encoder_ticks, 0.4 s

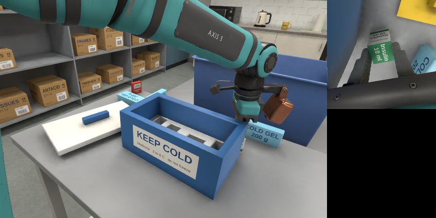R joints 18 5 105 -2 68 41, 663 -201 60, 3 -4 -100, 85 52 0, 35. Camera 134 -327 399, 69 54 -48, 64 -77 4
2251,2100,3246,2026,2820,2518,35

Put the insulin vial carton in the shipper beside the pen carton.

2252,2090,3213,2029,2861,2463,32
